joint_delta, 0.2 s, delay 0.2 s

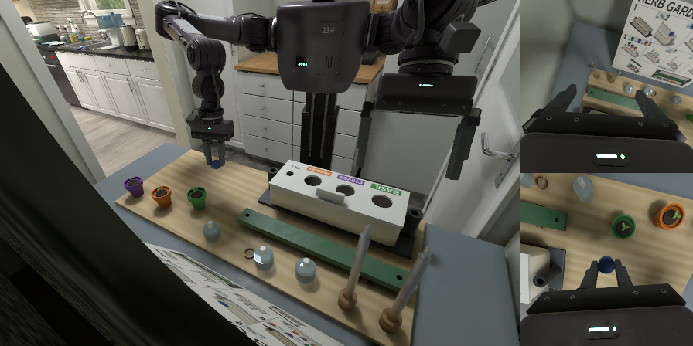R joints 111 46 -115 105 -71 3 -38, 519 -212 138, 18 1 -98, 10 -99 0, 30. L joints 122 28 -114 65 -72 13 -52, 697 229 326, 45 1 -89, 1 -100 0, 110. Torso joints 762. Base. Camera 1050 148 549, -74 -31 -60, -34 94 -6

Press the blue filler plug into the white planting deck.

R499377543516497526540470 L500500500501500500500500 B500500500
